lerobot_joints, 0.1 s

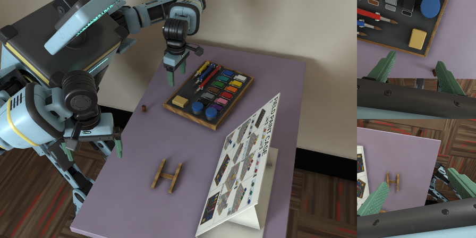R joints 154 50 -90 93 -66 114 -79, 473 -302 324, -1 0 -100, -80 -60 1, 110. L joints 132 60 -84 134 -75 98 -102, 365 241 149, 0 1 -100, 5 -100 -1, 75. Torso joints 358. Base. Camera 978 -692 1060, -38 59 -71, 84 54 -1
{"right_j1.pos": 153.9, "right_j2.pos": 50.4, "right_j3.pos": -90.3, "right_j4.pos": 93.4, "right_j5.pos": -65.6, "right_j6.pos": 113.9, "right_j7.pos": -78.9, "right_grip.pos": 100, "left_j1.pos": 131.6, "left_j2.pos": 60.2, "left_j3.pos": -83.5, "left_j4.pos": 134.2, "left_j5.pos": -75.0, "left_j6.pos": 98.0, "left_j7.pos": -101.6, "left_grip.pos": 68, "t1.pos": 358.0, "forward.pos": 0.0, "left.pos": 0.0, "turn_left.pos": 0.0}

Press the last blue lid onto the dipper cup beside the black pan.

{"right_j1.pos": 153.9, "right_j2.pos": 50.4, "right_j3.pos": -90.3, "right_j4.pos": 93.3, "right_j5.pos": -65.6, "right_j6.pos": 113.8, "right_j7.pos": -78.9, "right_grip.pos": 100, "left_j1.pos": 132.3, "left_j2.pos": 61.1, "left_j3.pos": -82.3, "left_j4.pos": 136.3, "left_j5.pos": -72.7, "left_j6.pos": 98.6, "left_j7.pos": -100.0, "left_grip.pos": 68, "t1.pos": 358.0, "forward.pos": 0.0, "left.pos": 0.0, "turn_left.pos": 0.0}
